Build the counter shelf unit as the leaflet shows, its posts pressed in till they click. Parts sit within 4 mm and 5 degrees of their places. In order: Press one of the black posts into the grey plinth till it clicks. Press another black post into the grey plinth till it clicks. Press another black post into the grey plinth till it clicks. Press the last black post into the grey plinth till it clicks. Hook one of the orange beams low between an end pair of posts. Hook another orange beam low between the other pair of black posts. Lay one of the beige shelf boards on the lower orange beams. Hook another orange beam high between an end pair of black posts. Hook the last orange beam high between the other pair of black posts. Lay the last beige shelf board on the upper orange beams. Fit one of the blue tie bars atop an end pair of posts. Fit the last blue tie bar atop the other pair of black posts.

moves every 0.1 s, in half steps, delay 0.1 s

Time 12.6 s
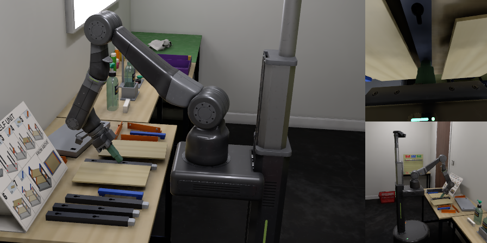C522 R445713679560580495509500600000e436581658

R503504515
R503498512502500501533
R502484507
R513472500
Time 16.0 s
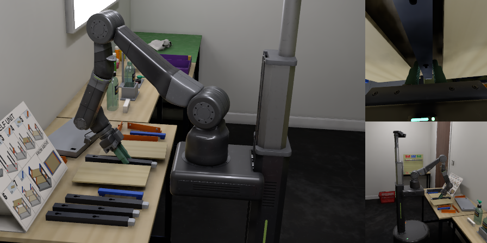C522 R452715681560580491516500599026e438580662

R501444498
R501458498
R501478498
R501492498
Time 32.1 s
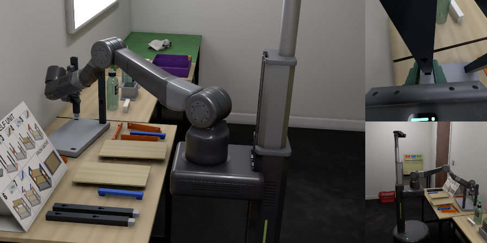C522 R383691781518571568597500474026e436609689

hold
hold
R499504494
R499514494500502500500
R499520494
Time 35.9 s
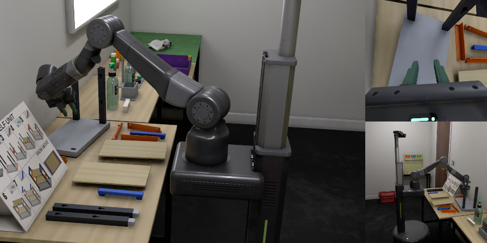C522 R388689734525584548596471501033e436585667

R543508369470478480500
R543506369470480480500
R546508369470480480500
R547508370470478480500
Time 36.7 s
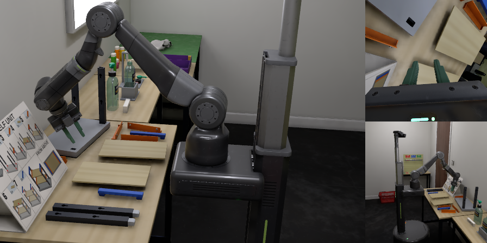C522 R406693679539589522576455547033e440571643

R549504371472478484500
R548504373472478484500
R549506374472478484500
R551506375471478485500
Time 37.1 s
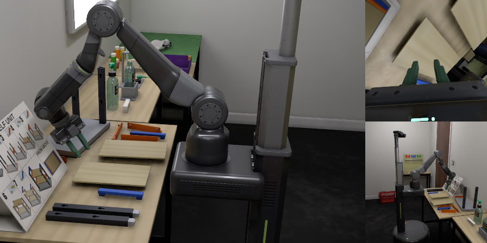C522 R415694655546588512563457565033e441568630

R551506375471476485500
R551506375471476485500
R551506375471476485500
R551506375470476487500
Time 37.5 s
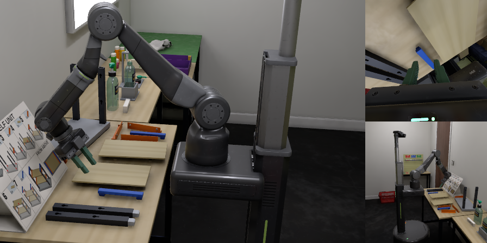C522 R427695625556583503543468584033e443568616

R554508378468476486500
R555512383468476486500
R551520395470476487500
R545526416474478488500
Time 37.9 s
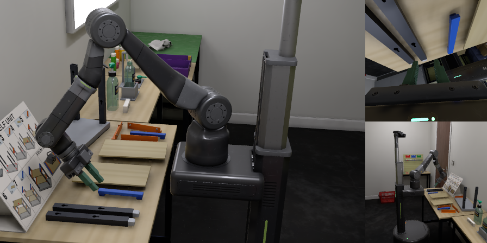C522 R439697599564577497524484596033e446570602

R535526438477482490500
R523520460482488494500
R516512479490494497500
R508504493496498499500
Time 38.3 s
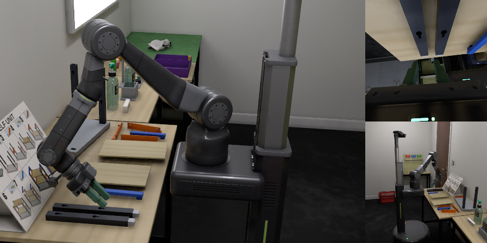C522 R446702585570571494510498600033e445576592

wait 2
R502500501
hold
R502502504
hold
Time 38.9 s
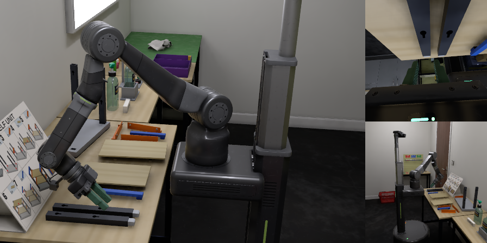C522 R447703584570571494509500600033e445576591

hold
hold
R504516501
R509536502501498498500
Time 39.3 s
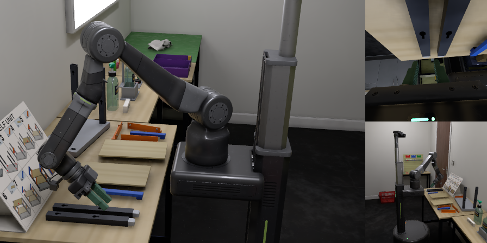C522 R447703584570571494509500600033e445577592

R510546500
R510546500
R509540502
R509532502
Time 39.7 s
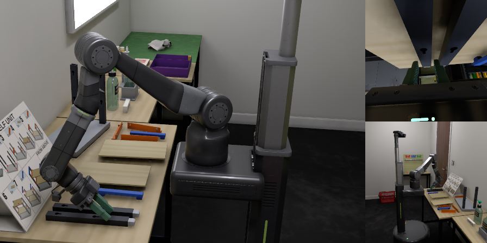C522 R449713584571570495508499600033e441584589

R504518501
hold
hold
R503498502500500500467
hold
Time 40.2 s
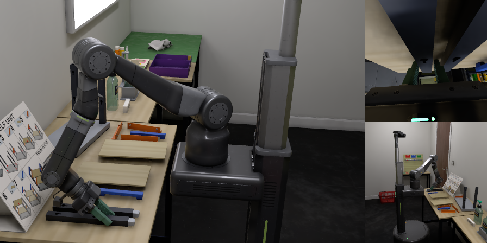C522 R449717584571570495508499600033e440588587

hold
hold
R502496501
R502482501
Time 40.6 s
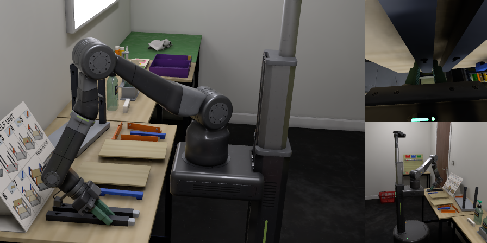C522 R449717584571570495508499600026e440588587

R502466501
R502450501
R502442501
R502446501
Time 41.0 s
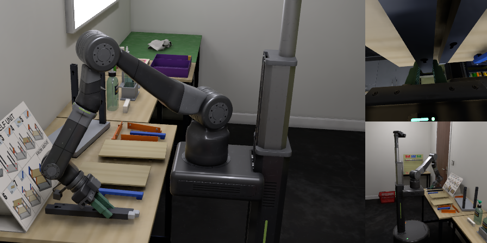C522 R449709584571570495508499600026e442582589

R502458501
R499476502
R500490503
hold
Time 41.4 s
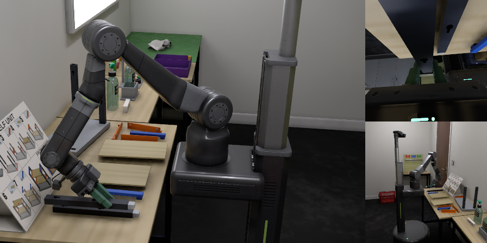C522 R449702584571570495508499600026e446576591

R502498501
R500496503498500503500
R489484514491496505500
R477472530480490510500
R459460557472484516500
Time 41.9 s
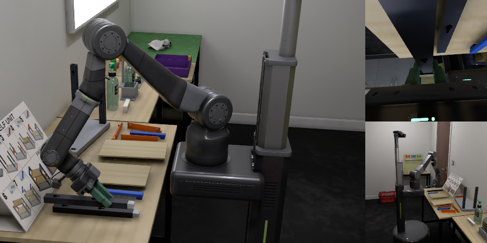C522 R448700585570571494507502600026e446574593

R445454578466482522500
R438456591466482524500
R435462597469482524500
R436466600470482525500
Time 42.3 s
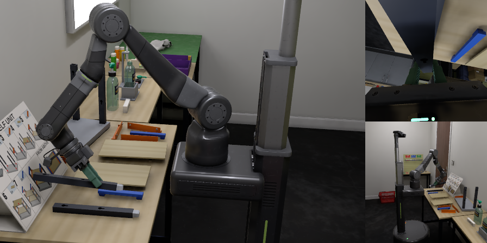C522 R437692600561578484493526596026e448565608

R436468602472482526500
R438468604474482528500
R438468604475484529500
R441470603475484529500
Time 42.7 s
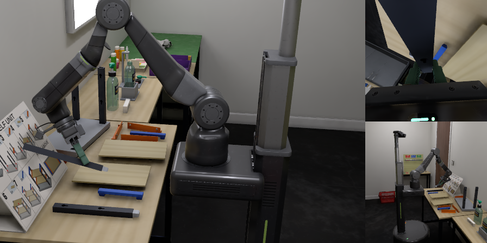C522 R423685622548584474474542587026e449560626

R439472605477484530500
R439476605478484531500
R441480606478484531500
R438484606479484534500
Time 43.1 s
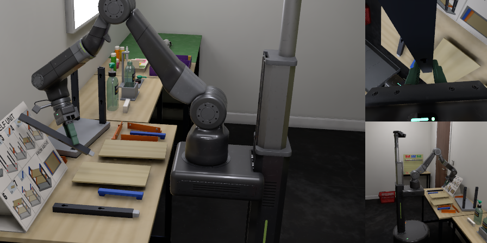C522 R411680642535587464457549576026e450560643

R437492605480484535500
R437500605483484535500
R435506604483484535500
R433510603483484535500
